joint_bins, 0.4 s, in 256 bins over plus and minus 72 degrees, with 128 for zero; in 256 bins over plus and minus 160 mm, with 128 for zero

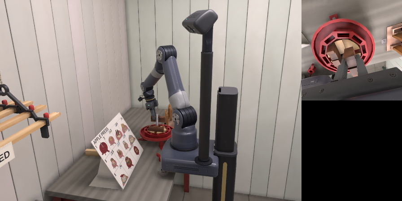R joints 44 32 98 -10 60 -38, 306 -282 165, -21 0 -98, -1 -100 0, 24. Torso joints 577. Base. Camera -123 1315 817, 26 -92 -31, -96 -26 -3

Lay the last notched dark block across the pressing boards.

128 134 130 127 120 130 27 128 128 128 128
